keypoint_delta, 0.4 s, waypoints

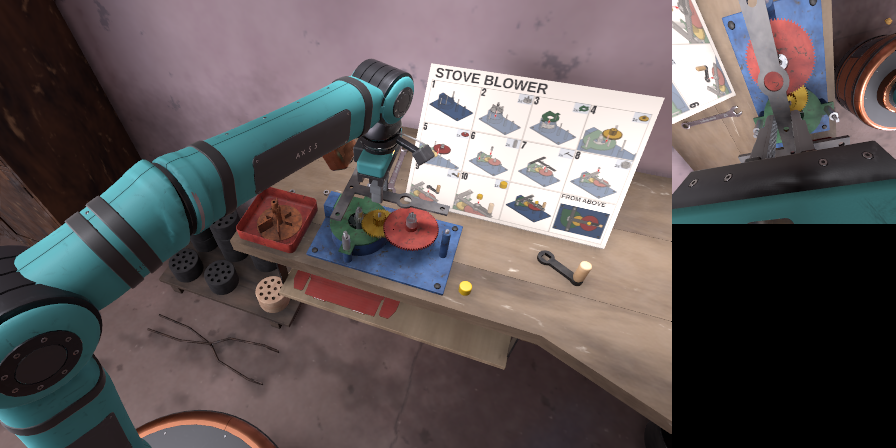R 38 639 597, 0 100 0, -38 0 -93, 21. Camera 1583, -6 77 63, 100 7 0

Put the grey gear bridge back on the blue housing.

R513520484492500480508500519
